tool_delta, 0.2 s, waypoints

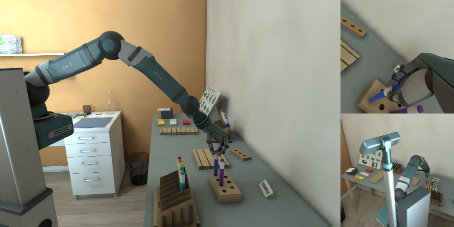R 185 384 807, 0 100 0, 100 0 4, 7, tips 14 35 124, 25 56 125, 6 58 126. Base. Camera 534, -1 26 97, 100 2 0

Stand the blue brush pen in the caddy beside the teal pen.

R500500468500500500493t502508498i499496498m500495498 B500500500
